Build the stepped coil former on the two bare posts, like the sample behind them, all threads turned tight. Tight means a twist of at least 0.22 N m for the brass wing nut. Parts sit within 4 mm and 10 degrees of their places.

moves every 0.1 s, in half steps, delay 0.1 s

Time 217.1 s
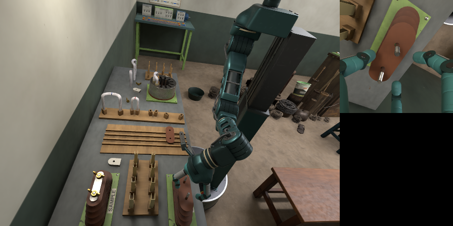C540 R543638327498600499600502507067t500452653i533519652m466519652e577602389

R449452572501510502500t500505500
R437462591501512502500t500505500
R432466596500514504500t500502500i499499500m501499500
R431472598500514504500t500504499i494496499m507496499
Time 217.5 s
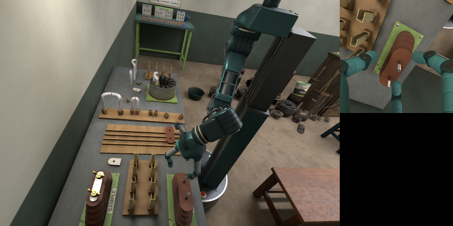C540 R531629344496600498600504498065t500457653i534520652m465520652e570608396

R432478596502514506500t500502500i501500500m499500500
R431482596502516506500
R429484597502516506500
R429486599502518506500
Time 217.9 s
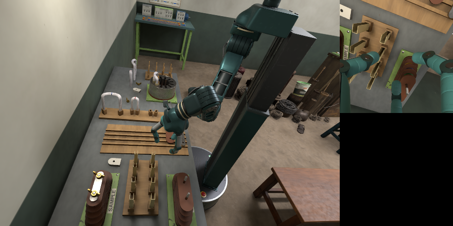C540 R516625365492600499599508487063t500459653i534520652m466520652e562613405

R431486596502518506500
R431488596504520505500
R431490598504522505500
R431490598503524503500
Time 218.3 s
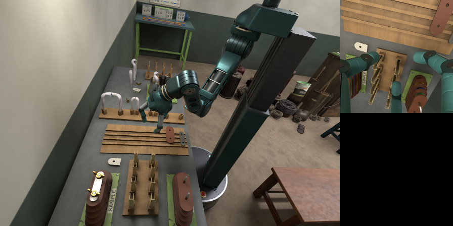C540 R500622386489599502596512473064t500459653i535520652m465520652e553615413

R432490600503526501500
R434490599503528501500
R435492601502528499500
R437492602502530499500
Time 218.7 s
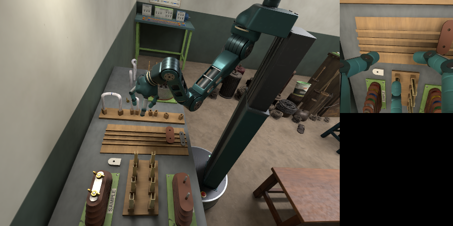C540 R486620407489599506588512454064t500459653i535520652m465520652e543614422

R440494603501534497500
R441498605500536496500
R443500606502538495500
R449506610502542493500
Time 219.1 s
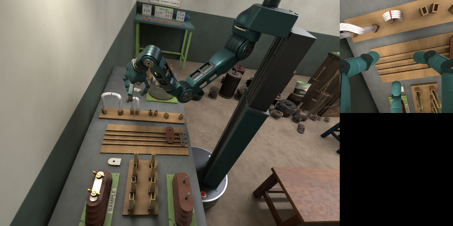C540 R473619430495600509574510433064t500459653i535520652m465520652e533609432

R456512612500544494500
R463522613498546494500
R471532612498548494500
R480542611498550494500
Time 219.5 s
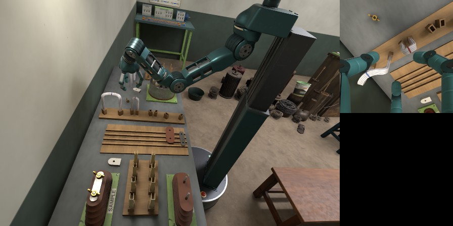C540 R465624454503600507547505412064t500459653i535520652m465520652e525604445

R489552608498548494500
R494560604499546496500
R497566600497546499500
R502570598498546501500
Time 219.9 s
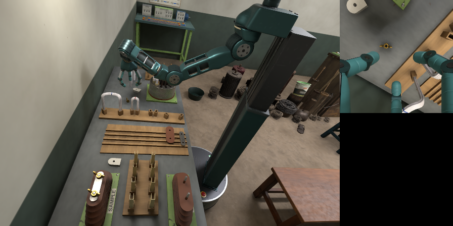C540 R463637477509600503513502401064t500459653i535520652m465520652e522603458

R506572597498544501500
R508574596498544501500
R510572591498542501500
R509556572501532502500
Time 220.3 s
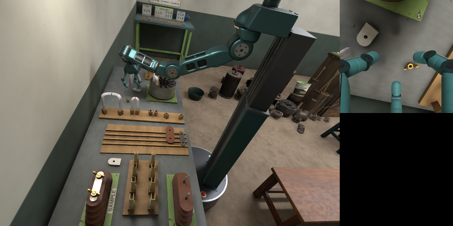C540 R465653497509600498480500402064t500459653i535520652m465520652e521600471

R508540548501522502500
R505520524501512502500
hold
hold
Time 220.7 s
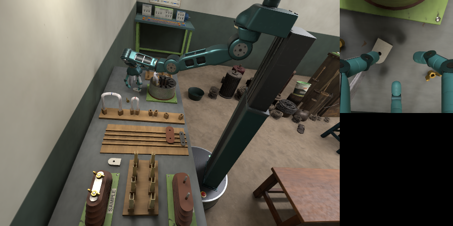C540 R466658504508600497470500405064t500459653i535520652m465520652e521597475

hold
Rt500492500i497498501m503498501
Rt500491501i498499501m502499501
R500500500t500491500i498499501m502499501
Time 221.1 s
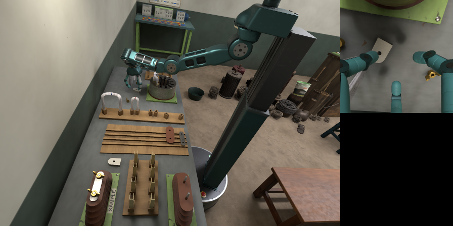C540 R466658503508600497470500404066t500453653i533519653m467519653e521597474

Rt500491500i498499501m502499501
Rt500491500i498499501m502499501
Rt500491500i498499501m502499501
Rt500491499i497498501m503498501
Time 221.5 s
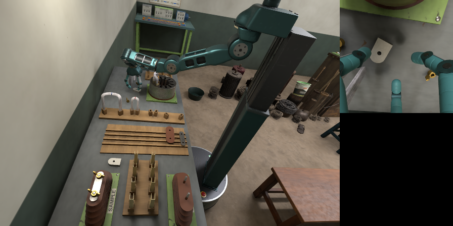C540 R466658503508600497470500404070t500442653i531518654m468518654e521597474

Rt500492499
Ri496498500m504498500
Rt500497500i496497499m504497499
Rt500498500i496497499m504497499
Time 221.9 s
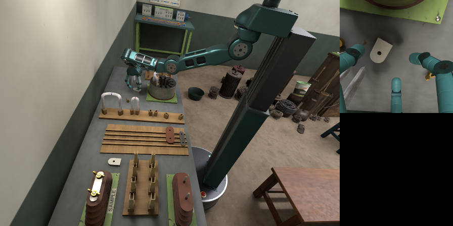C540 R466658503508600497470500404069t500435652i528516654m472516655e521597474

Ri496498499m504498499
Ri496498500m504498500
R500506500501500502500i496498500
R500510500501500504500i496498500m504498500
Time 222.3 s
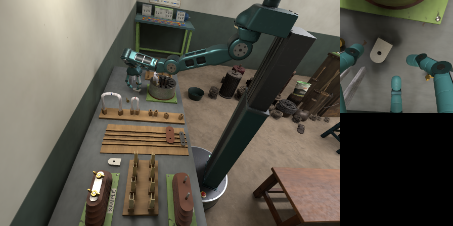C540 R466658503507600498470500404063t500434652i523513654m476514654e521598474

R502514499502500506500i496498499m504498499
R502514499502500506500i496497499m504497499
R501512497502500506500i496498499m504498499
R501512497502500506500i496498499m504498499
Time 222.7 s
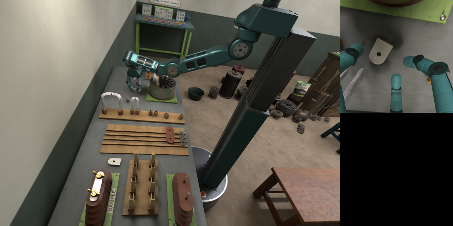C540 R466661503503600499470500404056t500434652i518511653m481511653e523602474

R500514500m504498499
R500516500501500504500
R500526500
R502538499
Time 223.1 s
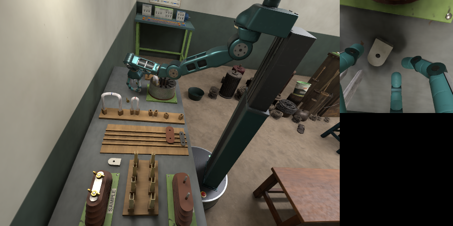C540 R466665503500600500470500404052t500434652i516509652m484509652e525605473

R500532500
R500522500
R500510500
hold
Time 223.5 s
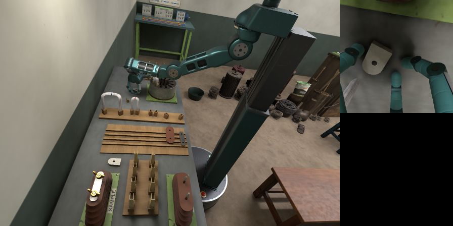C540 R466670503501600500470500404052t500434652i516509652m484509652e524604473

R500500500
hold
Rt500510501
hold
Rt500510500
Rt500508500
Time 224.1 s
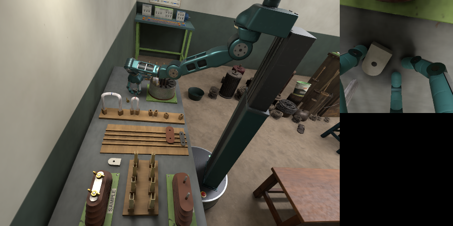C540 R466670503501600500470500404046t500442653i516509652m484509652e525604473

Rt500507499
hold
hold
hold
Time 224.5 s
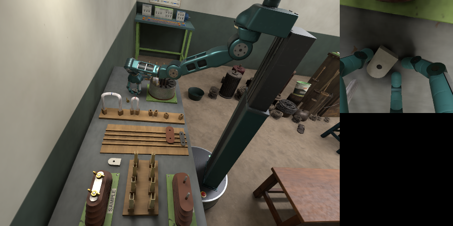C540 R466670503500600500470500404041t500450652i516509652m484509652e525604473

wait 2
Rt500506501
hold
Rt500506500
Rt500507500
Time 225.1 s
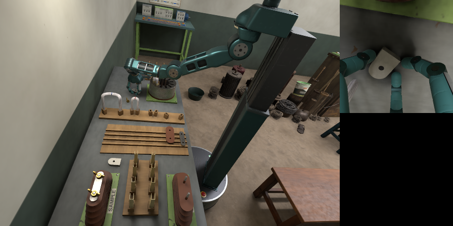C540 R466670503500600500470500404037t500455653i516509652m484509652e525604473

Rt500507500
Rt500506500
Rt500507500i498499500
Rt500507499
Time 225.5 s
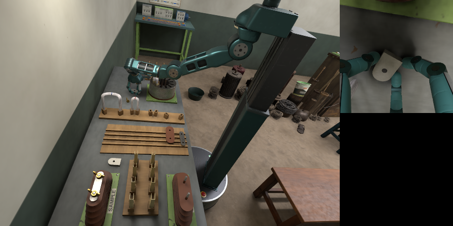C540 R466670503500600500470500404034t500461653i517510653m484509652e525604473

Ri497498499
Ri496498499m500500501
hold
Ri495497498m501499500
R499496498
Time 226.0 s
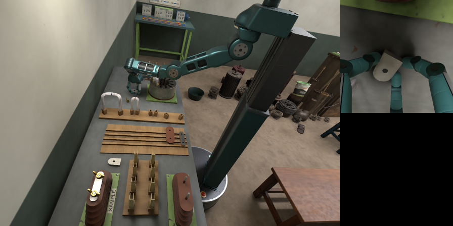C540 R466670503500600500470500404033t500462653i516509653m484509653e524604473

R498476490500494500500
R499452475502486499500
R499430449504472499500
R500418425505460496500
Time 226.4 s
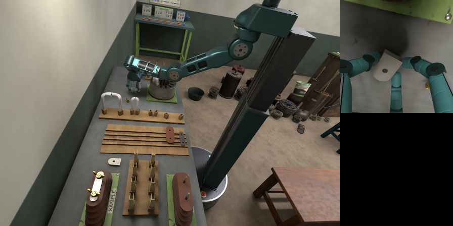C540 R465661498501600502481502402033t500462653i516509653m484509653e527608469

R504414412507456497500
R509414408508454499500
R514420406507454502500
R520424404505454502500
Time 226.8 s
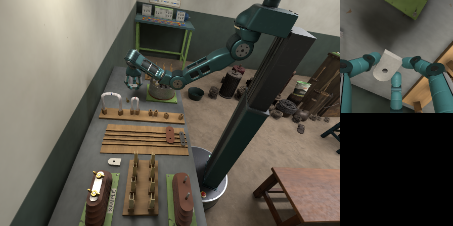C540 R467643478499600508514508401033t500462653i516509653m484509653e531613458

R523428401506456504500
R524432398507456506500
R528440396507456506500
R532446395509458505500
